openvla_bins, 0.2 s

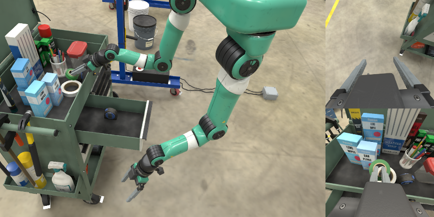R -443 -177 1196, -87 33 37, 2 -72 69, 9. L -154 341 1017, -53 69 49, -34 -70 62, 80. Base. Camera 1853, 9 -68 -72

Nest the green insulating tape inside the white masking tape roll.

106 122 146 127 141 126 38 128 128 128 128 128 128 255 128 128 128
